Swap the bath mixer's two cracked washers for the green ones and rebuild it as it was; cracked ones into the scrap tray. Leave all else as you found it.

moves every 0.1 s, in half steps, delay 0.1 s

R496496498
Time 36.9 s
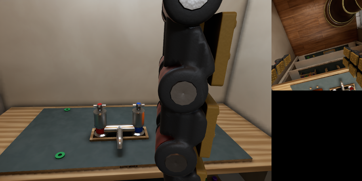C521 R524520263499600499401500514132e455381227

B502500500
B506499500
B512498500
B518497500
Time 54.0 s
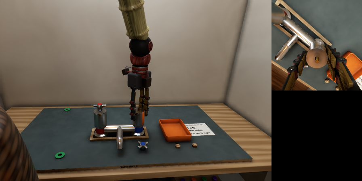C521 R506584406500600500566500575051e477430350

hold
R496474498
R496452498
R499434498
R498432497
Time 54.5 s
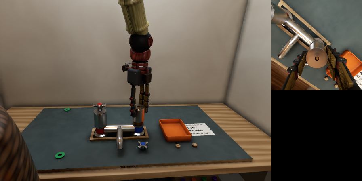C521 R506578406500600500566500575051e476427349

R499432498
R498434501500502500500
R503436515500510500500
R509440532500518500500
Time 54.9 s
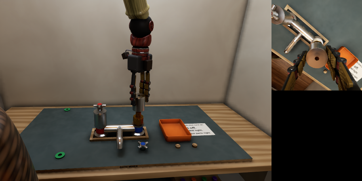C521 R507564406500600501568499574051e473416344

R521462560498526501500
R528494582500530500500
R529536584500532500500
R524564573502532499500
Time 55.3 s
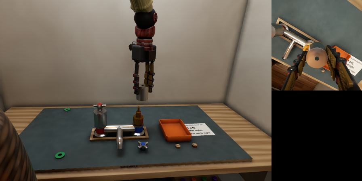C521 R511561419500600499579501561051e474420348

R517586551502532499500
R511594534503534498500
R506602516503534498500
R503600508504532499500
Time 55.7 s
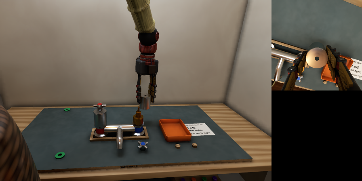C521 R515579429500600499591501541051e478438357

R501584504503528501500
R500564500502522499500
R499540498
R497526495502504499514
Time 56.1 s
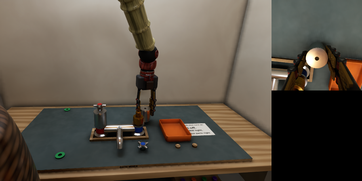C521 R516595431500600500597500525051e480453361

R498510497
hold
hold
hold
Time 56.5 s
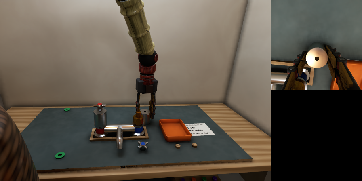C521 R515598430500600500597500524053e480456362

hold
hold
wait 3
R497466499
R496436498500502500493
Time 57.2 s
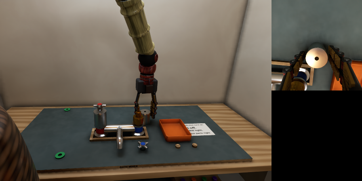C521 R515598430500600500597500524065e480456362

R498406497502510499500
R495400489500522500500
R492392481500530500500
R486392468498534501500
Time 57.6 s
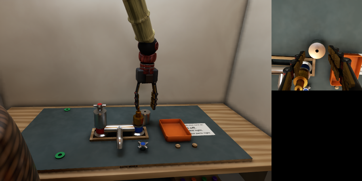C521 R515583430500600501599499517062e479443359

R479404447498536501500
R474420428498536501500
R466454410498536501500
R465484408498534501500
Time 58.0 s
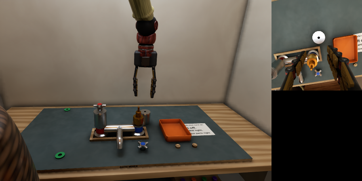C521 R512565421501600501600500493058e475424350

R470520426497528502500
R482534459498520501500
R491530482498512501500
hold
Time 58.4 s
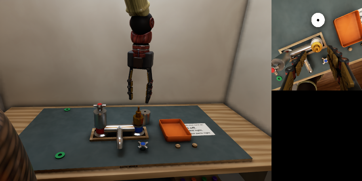C521 R507566406500600501596500473058e473418345

hold
R499494496
hold
R498512497
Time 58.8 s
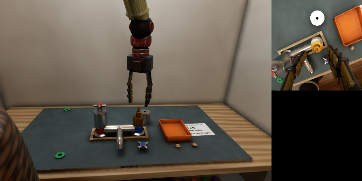C521 R506568406500600500596500471058e474419345

R496538498
R495564496
R496574498
R499570498
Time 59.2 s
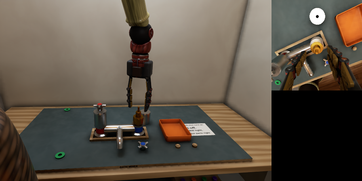C521 R506575405500600500596500471058e475424347

R498564497
R498546497
hold
hold
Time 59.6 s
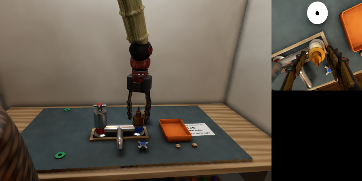C521 R506589405500600500596500471058e477434352

R499494498
R499498498500500500460
R499498498500500500460
R497496499500500500460
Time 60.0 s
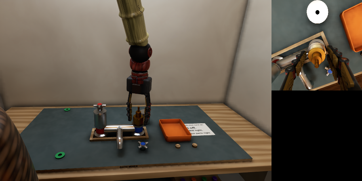C521 R506589405500600500596500471058e477434352

hold
R497496499500500500460
R498496497500500500460
R498496497500500500490
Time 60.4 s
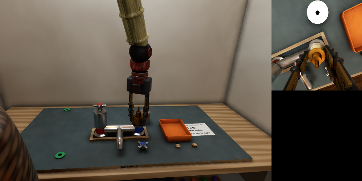C521 R506589406500600500596500471042e477434352

R498496497500500500490
R499496498500500500490
hold
hold
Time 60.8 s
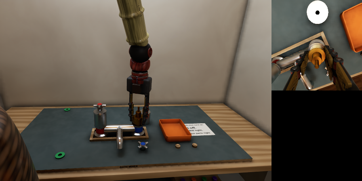C521 R506589406500600500596500471041e477434352

hold
hold
hold
R499496498499452498500
R499496498499406498500
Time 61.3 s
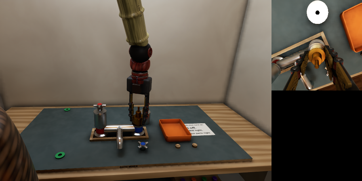C521 R506589406500600500596500471041e477434352

R499496498501380497500
R496496498501380497500
R496496498501380497500
R496496498501378497500
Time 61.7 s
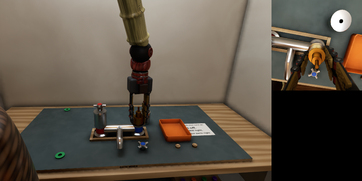C521 R507589405499600500591501541041e478434352

R496496498502378499500
R493496497502378499500
R493496497502380499500
R493496497502380499500
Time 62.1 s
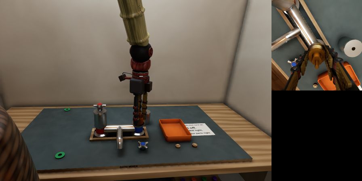C521 R507589406500600499530501595041e477434352

R492496496502380499500
R492496496500378500500
R494496494500378500500
R493496493498378501500
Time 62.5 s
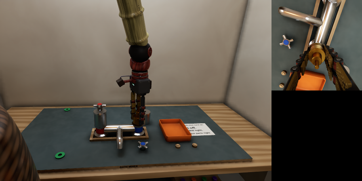C521 R507589406501600500450500586041e477434352

R493496493498380501500
R493496493498380501500
R493496493499380498500
R494496492499378498500
